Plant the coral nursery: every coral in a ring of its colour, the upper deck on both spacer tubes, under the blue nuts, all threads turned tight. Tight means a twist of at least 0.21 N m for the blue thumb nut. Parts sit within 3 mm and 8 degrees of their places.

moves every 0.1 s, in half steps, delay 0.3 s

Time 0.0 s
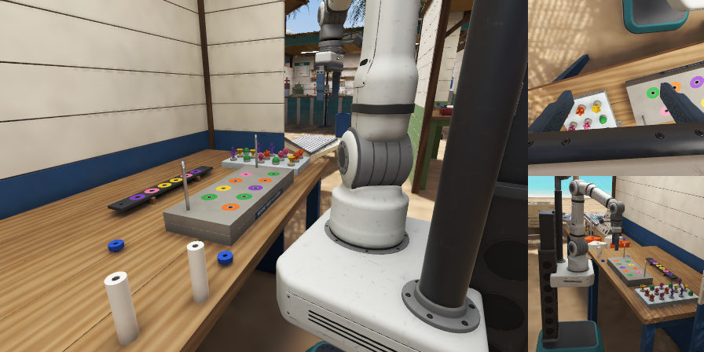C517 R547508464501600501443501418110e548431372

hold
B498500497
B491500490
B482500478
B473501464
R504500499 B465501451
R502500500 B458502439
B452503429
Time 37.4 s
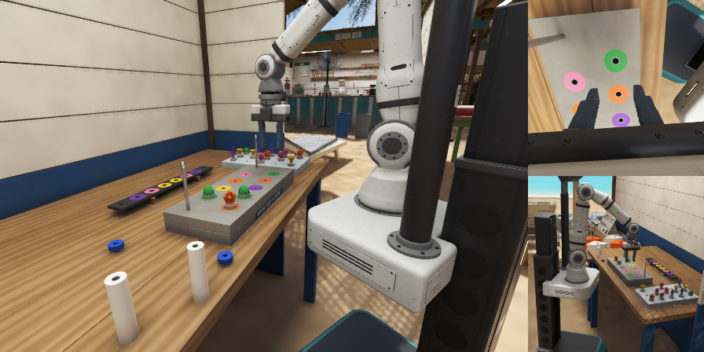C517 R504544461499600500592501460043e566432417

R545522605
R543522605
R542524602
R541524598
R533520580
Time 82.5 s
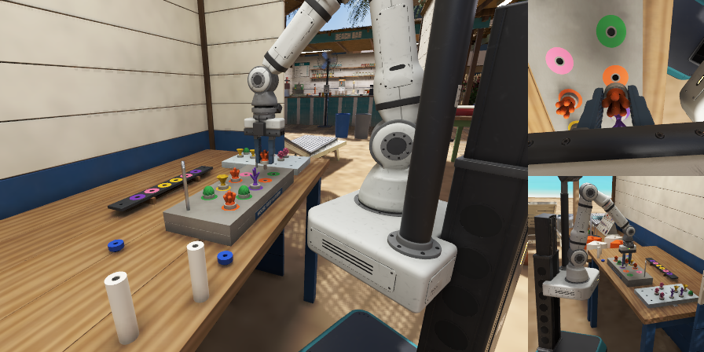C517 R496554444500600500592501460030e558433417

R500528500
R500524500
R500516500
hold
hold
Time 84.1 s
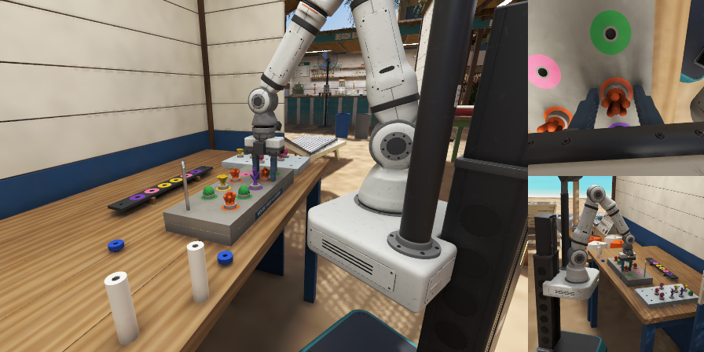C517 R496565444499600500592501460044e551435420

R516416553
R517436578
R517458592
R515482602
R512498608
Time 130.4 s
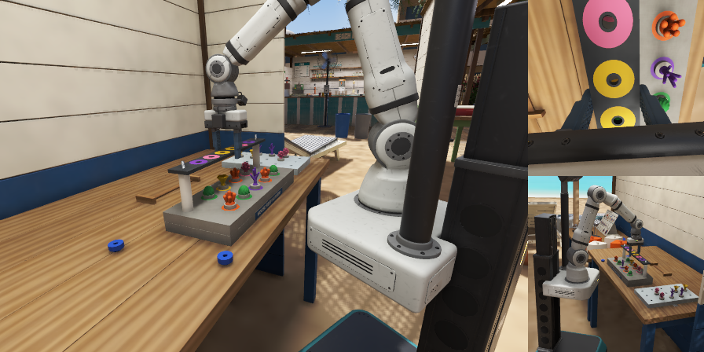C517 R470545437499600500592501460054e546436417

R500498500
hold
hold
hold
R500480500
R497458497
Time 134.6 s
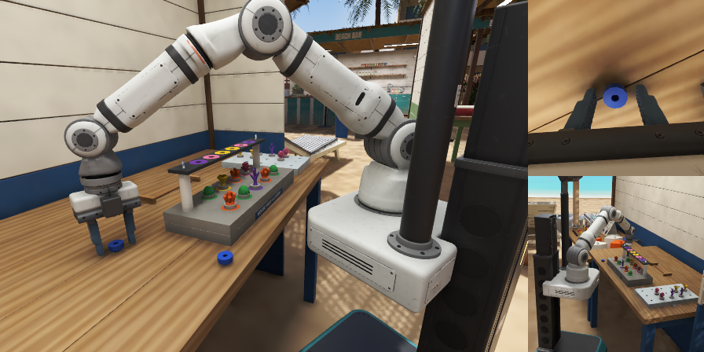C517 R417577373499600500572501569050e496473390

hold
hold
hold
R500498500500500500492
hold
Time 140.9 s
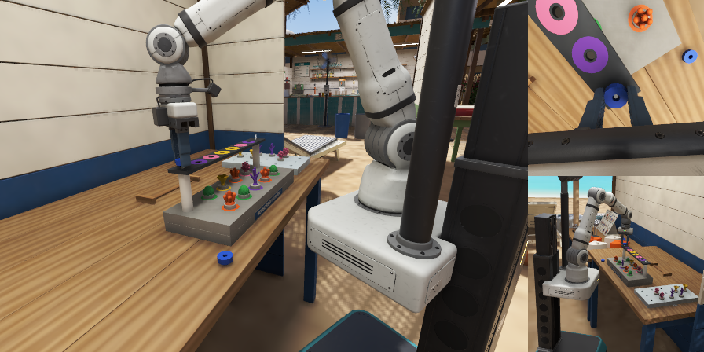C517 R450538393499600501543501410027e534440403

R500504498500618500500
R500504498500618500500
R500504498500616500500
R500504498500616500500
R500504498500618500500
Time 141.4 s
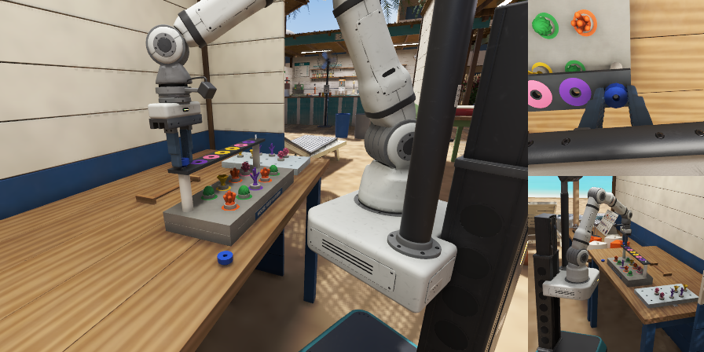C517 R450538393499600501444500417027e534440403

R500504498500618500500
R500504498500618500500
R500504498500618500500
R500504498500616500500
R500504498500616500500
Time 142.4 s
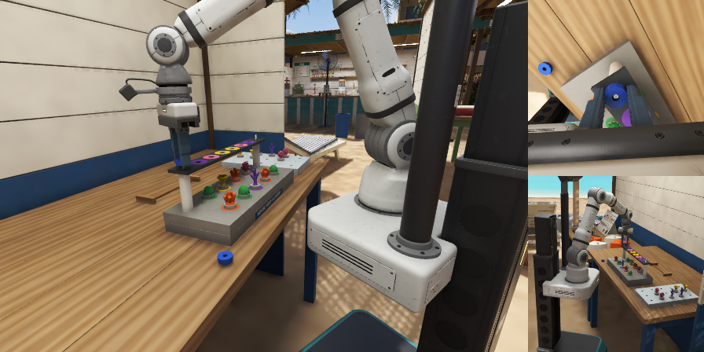C517 R450538393499600500454499589027e534440404

R500504498500502500500
hold
R500504498500500500511
hold
hold
hold
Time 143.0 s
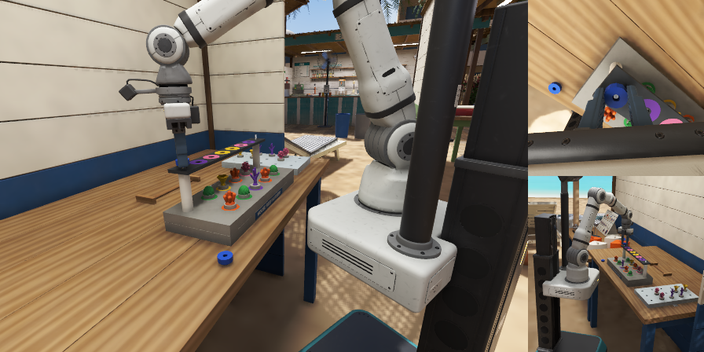C517 R450538393499600500466499594027e534440404

R500498502500492500500
R500498500500452500500
R500500500500408500500
R500500500500382500500
R500500500500378500500
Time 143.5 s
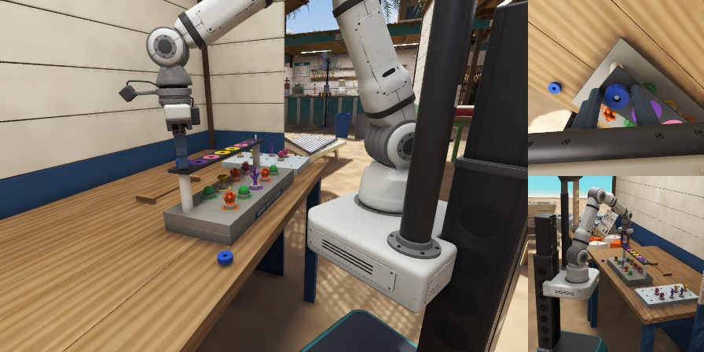C517 R450539393499600500460499592038e534440403

R500500500500378500500
R500500500500376500500
R500500500500376500500
R500500500500378500500
R500498500500378500500
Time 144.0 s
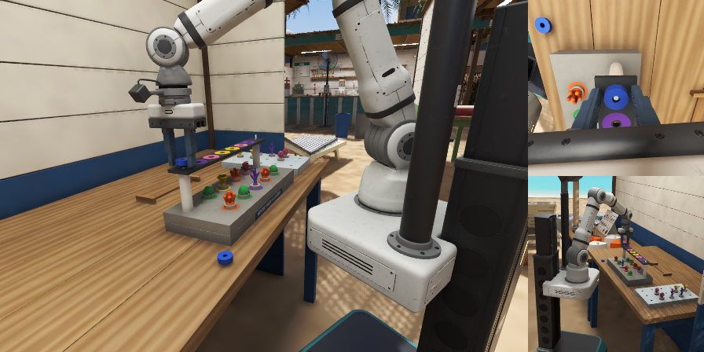C517 R450539393499600501401499511038e534440403

R500498500500378500500
R500500500500378500500
R500500500500376500500
R500500500500376500500
R500500500500378500500
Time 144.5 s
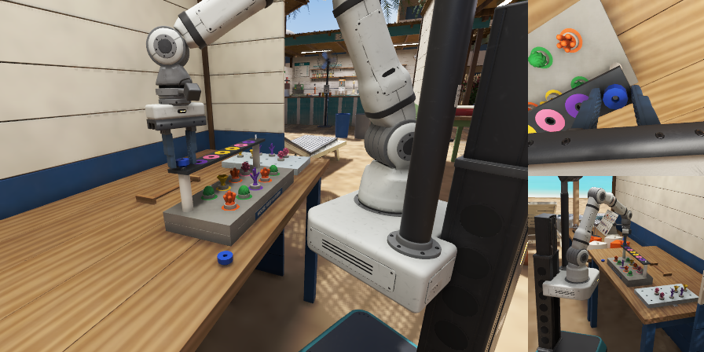C517 R450538393499600501437500423038e534440403

R500500500500378500500
R500500500500378500500
R500500500500378500500
R500500500500376500500
R500500500500376500500
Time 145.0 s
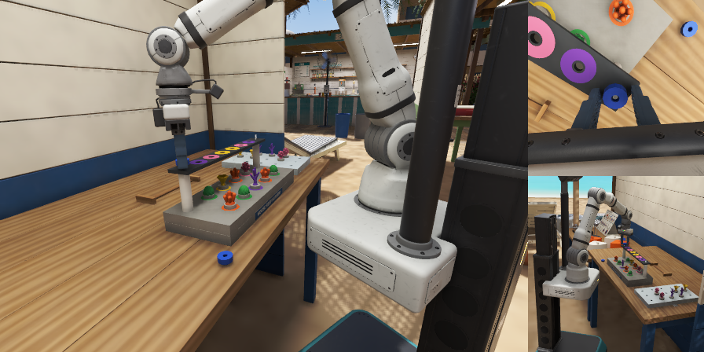C517 R450539393499600500541500409038e534440404

R500500500500378500500
R500500500500378500500
R500498500500378502500
R502498500500376502500
R502500500500376500500
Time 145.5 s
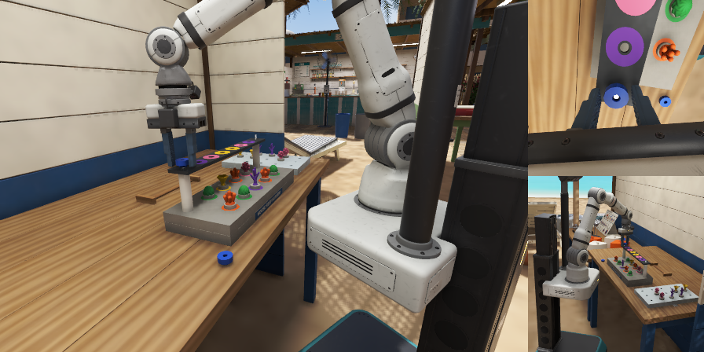C517 R450539393500600500600500496038e534440403

R500500500502378500500
R498500500500386500480
R500500500500426500500
hold
R500500498
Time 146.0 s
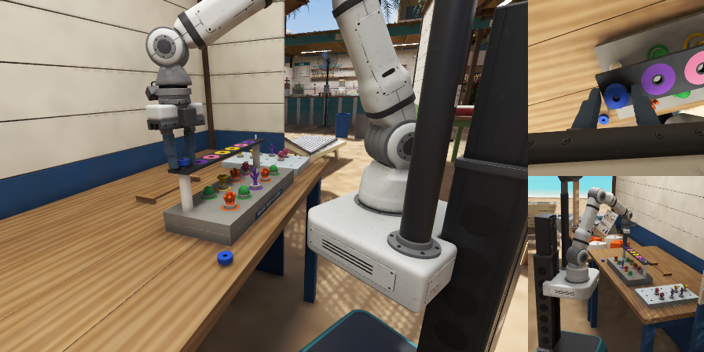C517 R450539393500600501548500588038e534440403

R500500498500508500500
R500500498500550500500
R500500498500594500500
R500500498500618500500
R500500498500624500500
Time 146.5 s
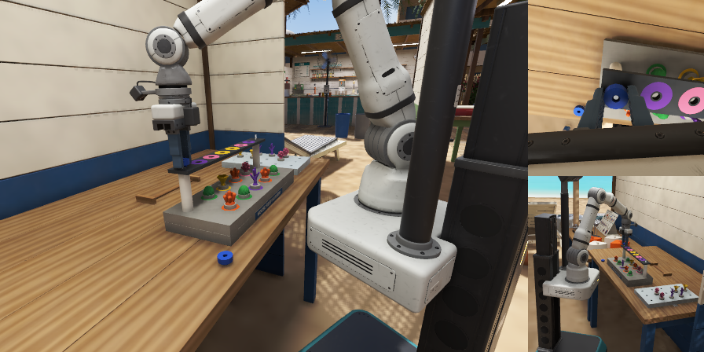C517 R450538393500600501519499598029e534440403

R500500498500626500500
R500500498500626500500
R500500498500626500500
R500500498500626500500
R500500498500626500500
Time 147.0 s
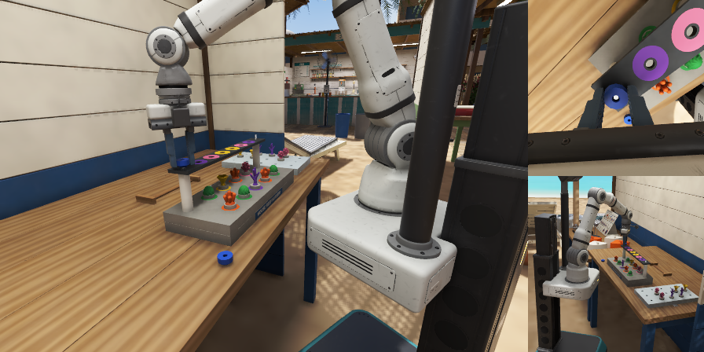C517 R450539393499600500592500540029e534440404

R500500498500624500500
R500500498500624500500
R500500498500624500500
R500500498500626500500
R500500498500626500500
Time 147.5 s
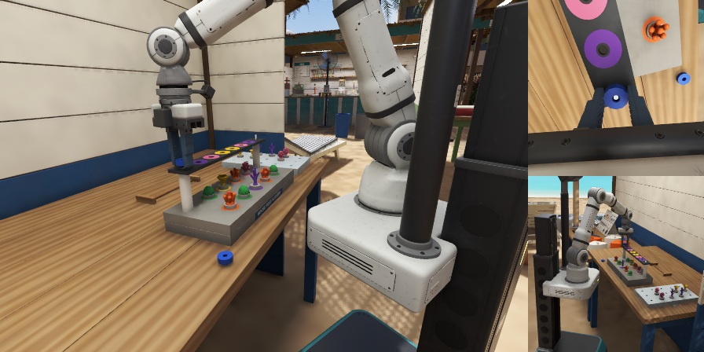C517 R450539393499600501569501427029e534440403

R500500498500624500500
R500500498500624500500
R500500498500624500500
R500500500500624500500
R500500500500622500500
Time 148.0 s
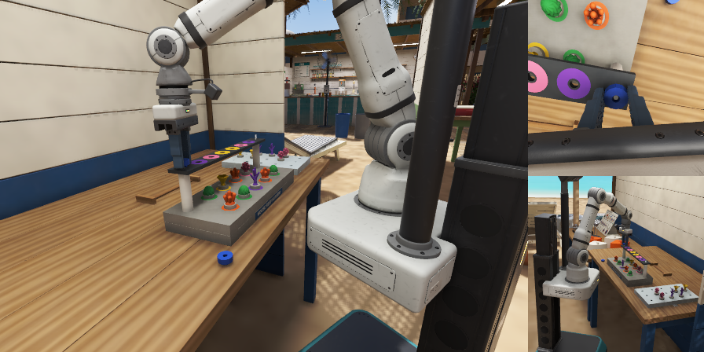C517 R450539393499600501475500403029e534440403

R500500500500622500500
R500500500500624500500
R500500500500624500500
R500500500500622500500
R500500500500622500500
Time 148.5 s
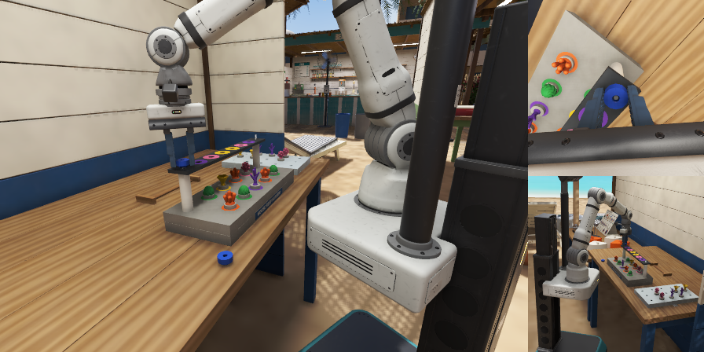C517 R450539393499600501401499490029e534440403

R500500498500624500500
R500500498500616500500
R500500498500574500500
R500500498500528500500
hold
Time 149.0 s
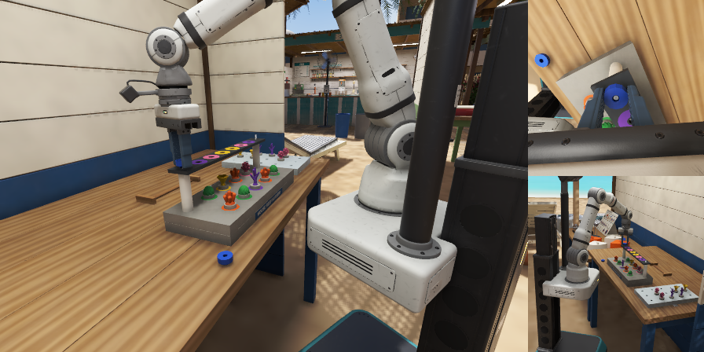C517 R450539393499600501447499585029e534440403

R500500498500500500500
hold
R500500498500500500510
hold
hold
hold
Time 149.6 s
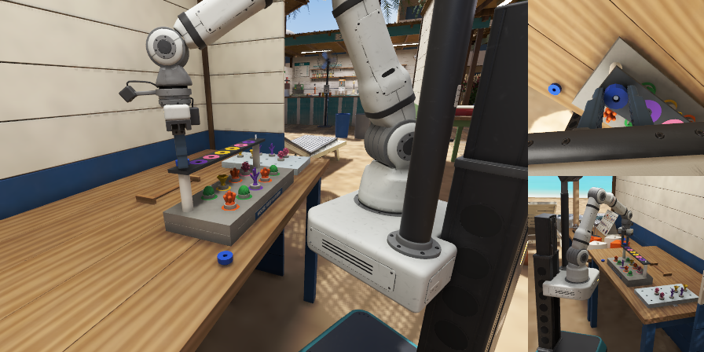C517 R450539393499600501467499594029e534440403

R500500500500490500500
R500500502500450500500
R500500500500406500500
R500500500500382500500
R500500500500378500500
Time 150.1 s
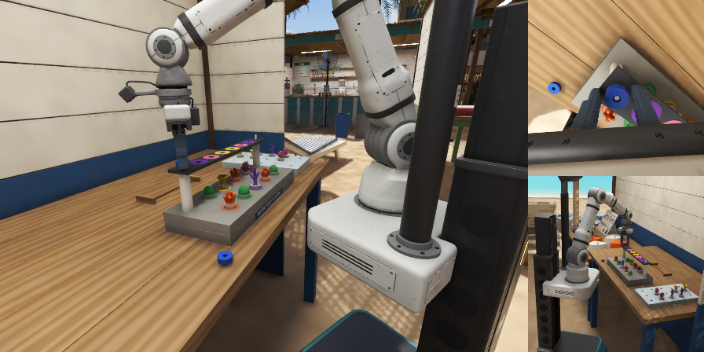C517 R450539393499600501454499589039e534440403

R500500500500378500500
R500500500500378500500
R500498500500376500500
R500498500500376500500
R500500500500378500500
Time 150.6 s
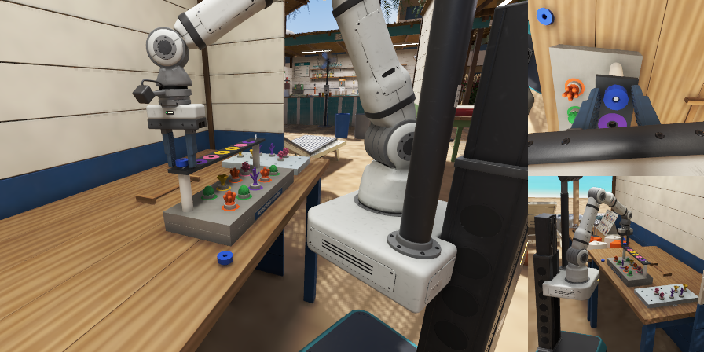C517 R450539393499600501400499501039e534440403

R500500500500378500500
R500500500500378500500
R500500500500378500500
R500500500500376500500
R500500500500376500500
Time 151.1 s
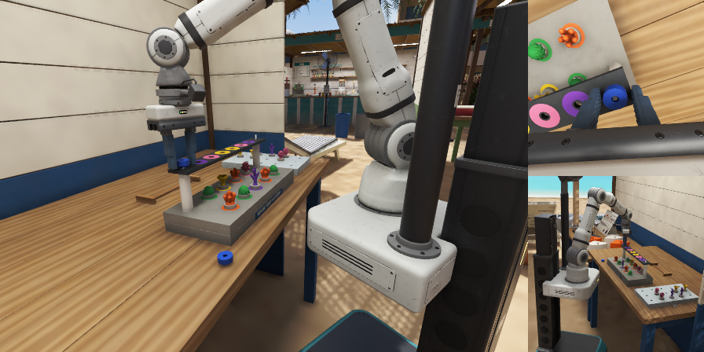C517 R450539393499600501445500416039e534440403

R500500500500378500500
R500500500500378500500
R500500500502378500500
R500498500502376500500
R500498500500376500500
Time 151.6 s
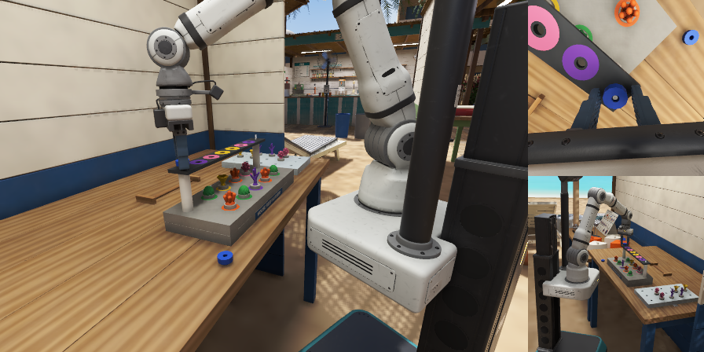C517 R450539393499600500550500413039e534440404

R500500500500378500500
R502500500500378500500
R502500500500378500500
R500500500500378500500
R500500500500378500500
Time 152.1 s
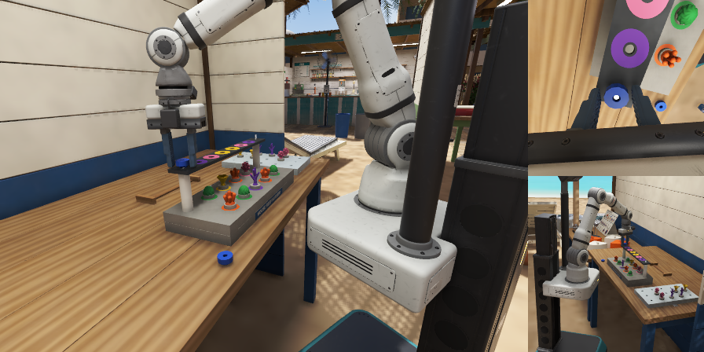C517 R450539393499600500598501517039e534440403

R500500500500376500500
R500498500500384500479
R500500500500426500500
R500500500500472500500
hold
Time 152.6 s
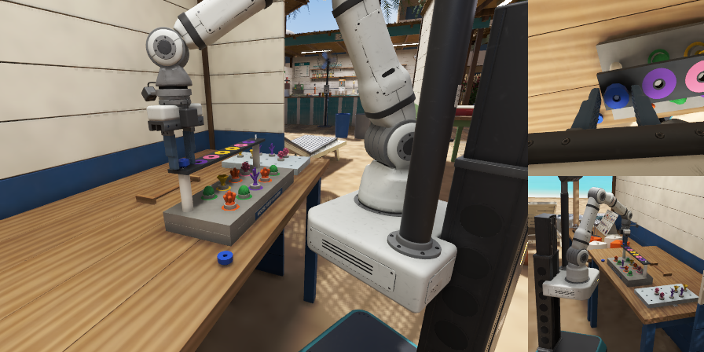C517 R450539393500600500539500592039e534440403

R500500498500508500500
R500500498500550500500
R500500498500594500500
R500500498500618502500
R500500498500624500500
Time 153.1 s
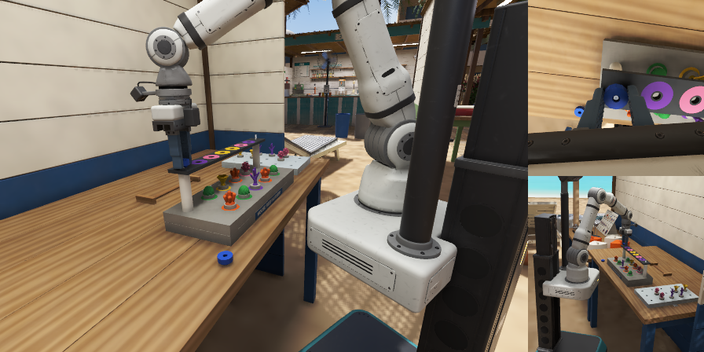C517 R450539393500600501531499595029e534440403

R500500498500624500500
R500500498500624500500
R500500498500626500500
R500500498500626500500
R500500498500624500500
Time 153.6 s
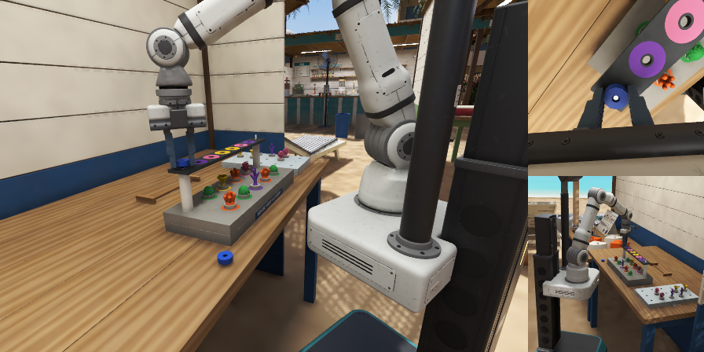C517 R450539393499600501598500518029e534440403

R500500498500624502500
R500500498500624500500
R500500498500624500500
R500500498500624500500
R500500498500624500500
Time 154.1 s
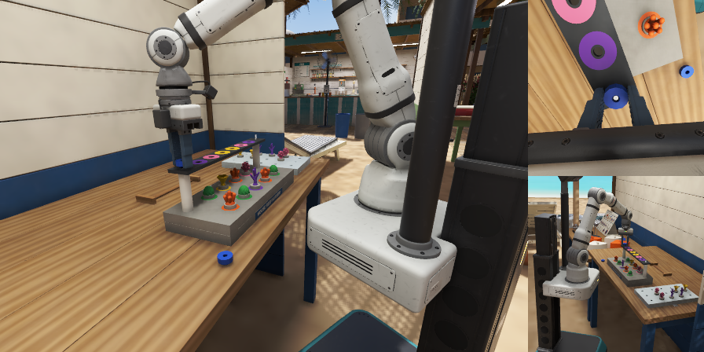C517 R450539393499600500560501420029e534440403

R500500498500624500500
R500500498500624500500
R500500498500624500500
R500500498500624500500
R500500498500624500500
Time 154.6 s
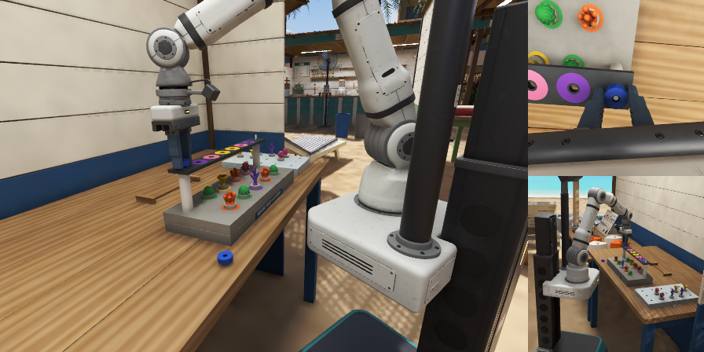C517 R450539393499600500455500411029e534440403

R500500498500624500500
R500500498500626500500
R500500498500626500500
R500500498500624500500
R500500498500624500500
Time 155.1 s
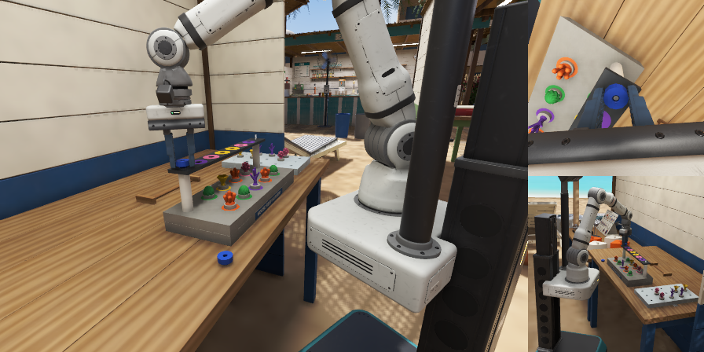C517 R450539393499600501400499500029e534440403

R500500498500624500500
R500500498500616500500
R500500498500574500500
R500500498500530500500
hold
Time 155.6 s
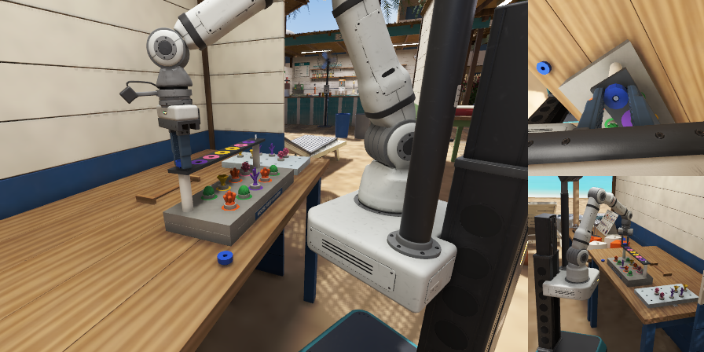C517 R450539393499600501454499589029e534440403

hold
R500500498500500500510
R500500498500500500509
hold
hold
R500500502500492500500
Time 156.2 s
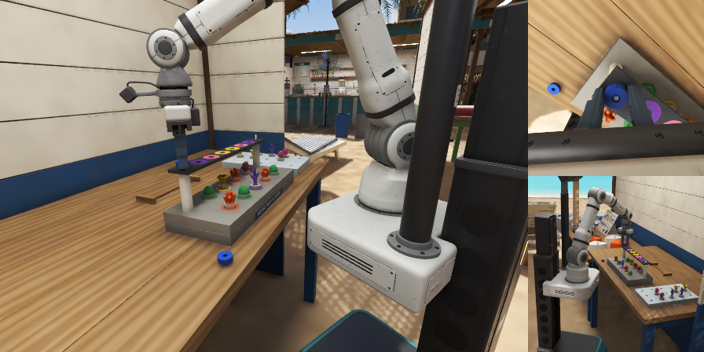C517 R450539393499600501466499594029e534440403

R500500502500452500500
R500500500500406500500
R500500500500382500500
R500500500500378500500
R500500500500378500500
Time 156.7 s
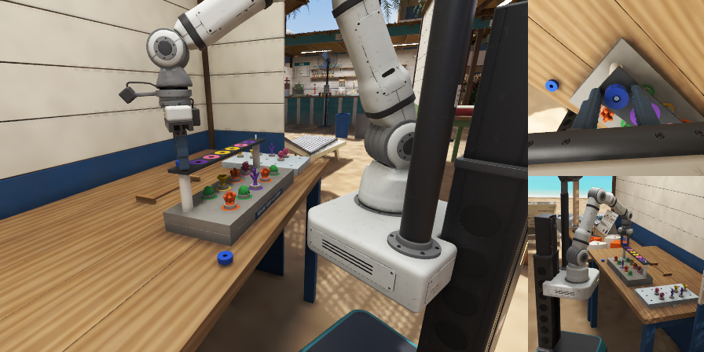C517 R450539393499600501445499584038e534440403

R500498500500378500500
R500498500500378500500
R500500500500376500500
R500500500500376500500
R500500500500378500500
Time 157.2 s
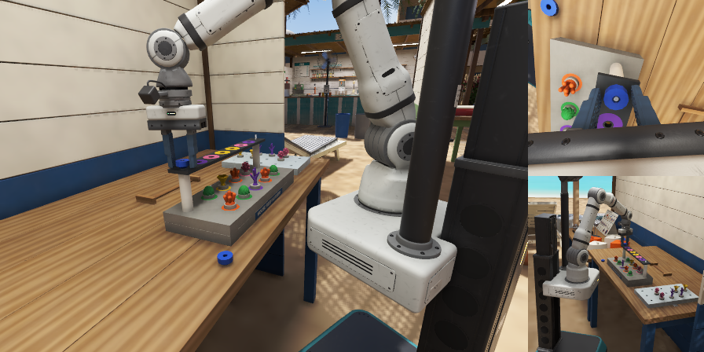C517 R450539393499600501401499489038e534440403

R500500500500378500500
R500500500500378500500
R500500500500378500500
R500498500500378500500
R500498500500376500500
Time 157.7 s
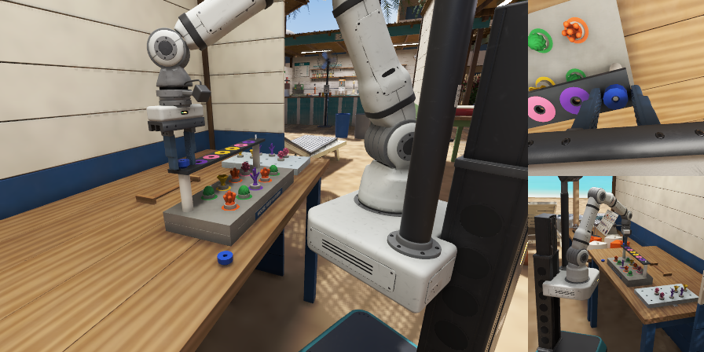C517 R450539393499600500465500406038e534440403

R500500500500376500500
R500500500500378500500
R500500500502378500500
R500500500502376500500
R500500500500376500500
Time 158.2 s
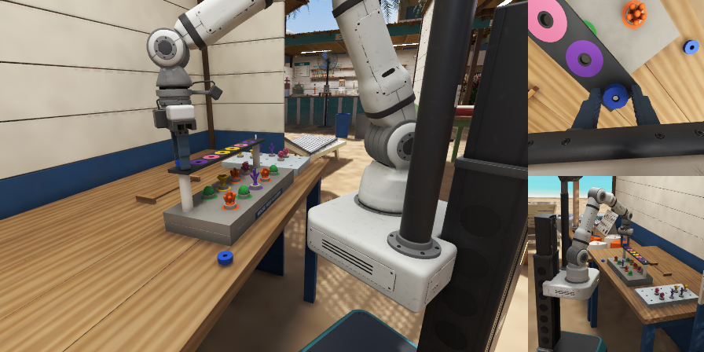C517 R450539393499600500560500420038e534440404

R500500500500378500500
R500500500500378500500
R500498500500378500500
R500498500500378500500
R500500500500378500500
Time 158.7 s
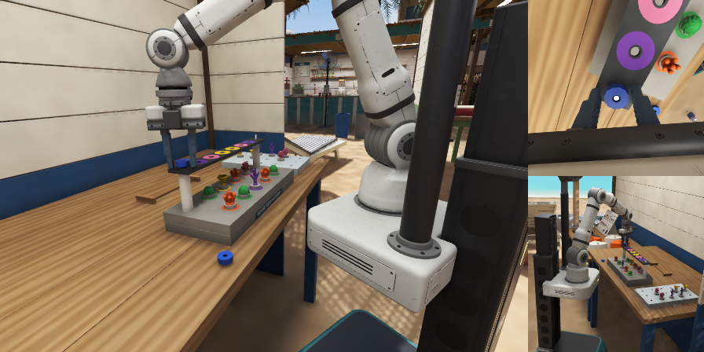C517 R450539393499600501596500529038e534440403

R502500500500384500480
R500500500500426500500
R500500500500472500500
hold
hold
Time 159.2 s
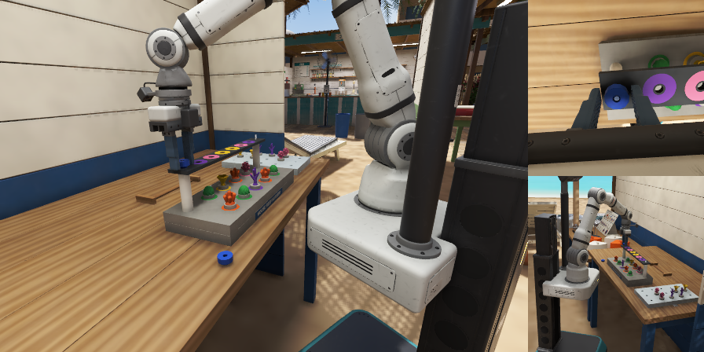C517 R450539393499600501522499597038e534440403

hold
R500500498500508500500
R500500498498548500500
R500500498498594500500
R500500498500620500500
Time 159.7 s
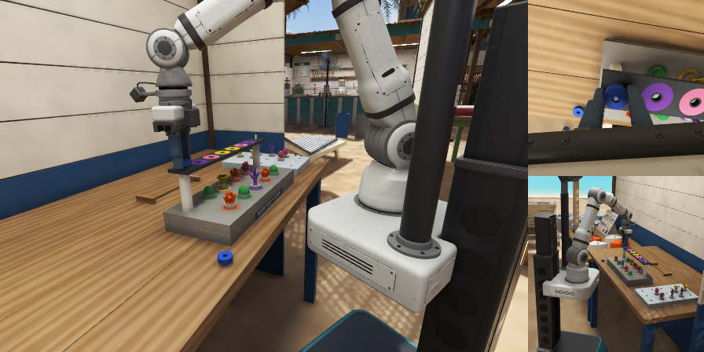C517 R450539393499600501518499598028e534440403

R500500498500624500500
R500500498500622500500
R500500500500622500500
R500500500500624500500
R500500500500624500500
